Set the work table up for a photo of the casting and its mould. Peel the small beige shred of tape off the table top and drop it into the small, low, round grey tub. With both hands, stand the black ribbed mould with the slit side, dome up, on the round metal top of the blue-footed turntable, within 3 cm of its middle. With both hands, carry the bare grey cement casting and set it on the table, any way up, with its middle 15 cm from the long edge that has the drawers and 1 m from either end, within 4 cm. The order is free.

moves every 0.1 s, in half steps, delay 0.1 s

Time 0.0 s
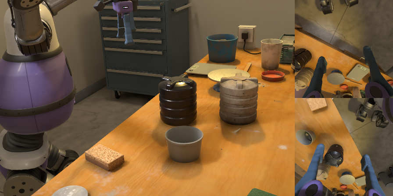C522 R479570541500600500471500596100e421517485 L477578633500600500471500596100e434534699

hold
R500504500 L500504500
R500514500e500514500 L500514500e500514500
R500528500e500530500 L500528500e500530500
R500542500e500540500 L500542500e500540500
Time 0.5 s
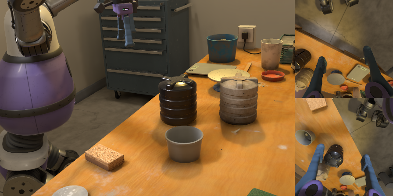C522 R479572541500600500471500596100e421518485 L477580633500600500471500596100e434535699

R500550500e502544498 L500550500e502544502
R500546500e502542498 L500546500e502542502
R500540500e500538500 L500540500e500538500
R500538500e500538500 L500536500e500538500
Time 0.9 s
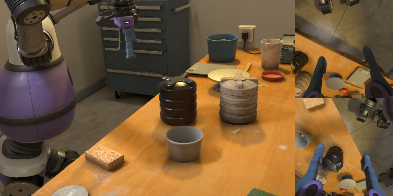C522 R479582541500600500471500596100e422528485 L477590633500600500471500596100e434544700

R500538500e500538500 L500538500e500538500
R500538500e500538500 L502538500e500538500
R500538500e500538500 L500538500e500538500
R500536500e500538500 L500536500e500538500
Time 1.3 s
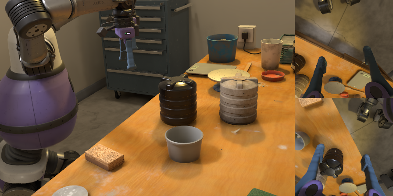C522 R479591541500600500471500596100e422536485 L478599633500600500471500596100e434553700

R500536500e500538500 L500536500e500538500
R500536500e500538500 L500536500e500538500
R500534500e498536502 L500536500e500536500
R500528500e498534502 L500528500e498534498
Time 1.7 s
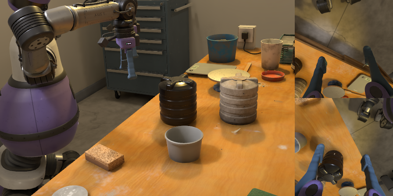C522 R479599541500600500471500596100e422545485 L477607633500600500471500596100e434561700

R500516500e498524502 L500516500e498522498
hold
hold
hold
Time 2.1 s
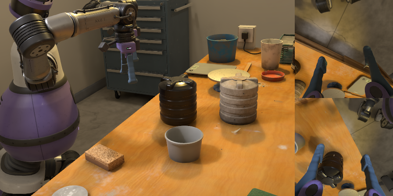C522 R479602541500600500471500596100e421550485 L478610633500600500471500596100e434566699

hold
hold
R508504496504508498489 L505504486490490502500
R516506491510516498487 L510508468480478505496
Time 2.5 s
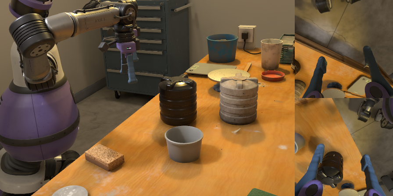C522 R479602541500600500471500596100e421550485 L478610632500600499470501595100e434566699

R525506485516524497500 L514512455472470507500
R531504481518530495500 L517512445468464506493
R535504482520534495500 L517512443464460508500
R537506480520536495500 L517512443462460508497
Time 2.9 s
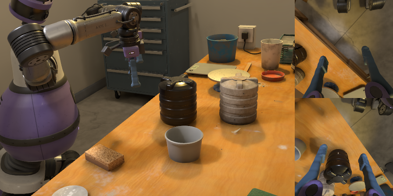C522 R485603537504599512491488599087e420555481 L481613622497597477447519583093e436571699

R537506480520536495500 L519512443462460508500
R535504480520536495500 L519512443464460506500
R535504480520536495497 L519512443464460506500
R535504480520534495500 L519512443462460508497
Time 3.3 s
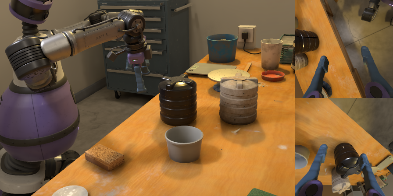C522 R493604533513596526518472594087e419563477 L485615609503587450423534554090e438579701

R537504480520534495500e489522487 L519512445462460508500e502528510
R537504480520536495500 L521512445464460506500
R537504480520536495500 L521510445464460506500
R535506480520532495500 L519510447466464506500
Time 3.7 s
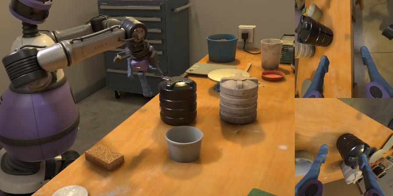C522 R501605528525590536540456580084e417568474 L489618596517570431410539517087e438586703

R521504487512520497500 L510506468478478505500e498474494
L502502490e490438494
Le488432489
Le487434485
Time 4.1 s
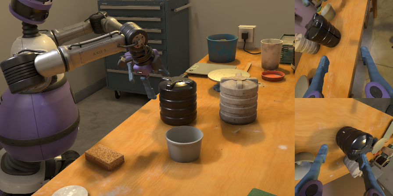C522 R505606526532586539549450571084e415571472 L491619591525561425407537500087e438581702

Le487440483
Le487448481
Le487452479
Le487458479
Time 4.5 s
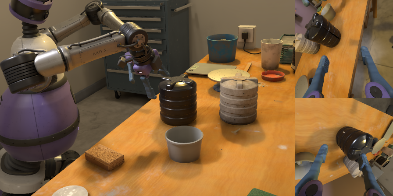C522 R505606526532586539549450572084e415571472 L491619591525561425407537500087e435568698

Le489464479
Le489466479
Le489468479
Le489470479
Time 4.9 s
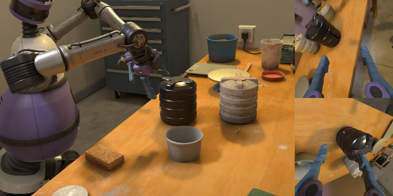C522 R505606526532587539549450572084e415571472 L491619591525561425407537500087e432559693

Le489472477
Le489474477
Le489476477
Le487476475
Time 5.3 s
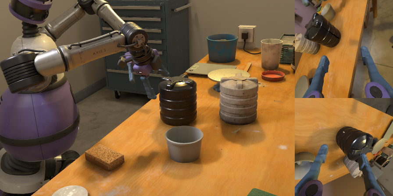C522 R505606526532587539549450572084e415571472 L491619591525561425407537500087e430553689

R508502496504508498500 L504500490492492502497
R523506487512522497500 L512506467478476505500
R535512480518532497500 L520510451468464506500
R537516476522534495500 L521512445464460508500
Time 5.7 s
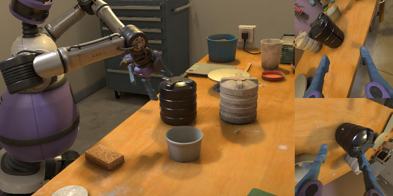C522 R508607524537584540555445563084e414571472 L493620586533554422407534485084e431553686

R537520478522536493500 L521510447462458508500
R537524478520536495500 L521510447462458508500e544610504
R537534478520534495500 L520510449464460506500e540622492
R535544478520534495500 L522510451464460506500e533628476
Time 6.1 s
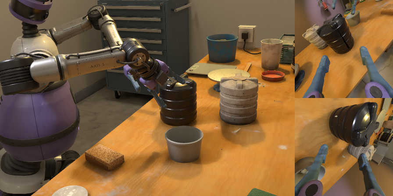C522 R517612519552575541566434536084e412572471 L497622574554535424416518449084e440572687

R527544481516528497500 L520508457468464506500e522612467
R521534487512520497500 L516506469476474505500
R512522493506512496500 L509504480484484501500
R504510496502506498500 L502502492492492500500
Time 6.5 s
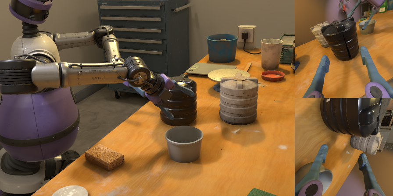C522 R522620515562568539569429515084e412573471 L501624565570522432430502428084e445595680

L500500498
hold
L500500500500500500500
R503506512 L506504492
R510518533 L521510479
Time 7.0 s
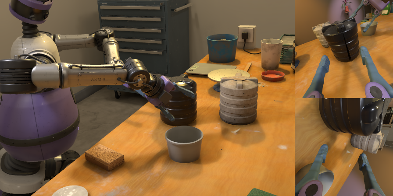C522 R523621515563568538569429513084e412572471 L501624565572521433432500427084e445598679

R514528549e534502506 L536514466
R513528555e538502508 L542516460
R507522552e532504508 L538514464
R500512540e518500505 L527508471
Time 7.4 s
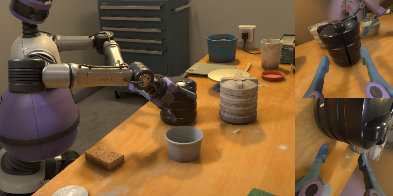C522 R525626524562568538569429514084e418573472 L508627558572521433432500427084e445600670

R495502524e508494504 L515502481
R493502516 L503500486
hold
hold
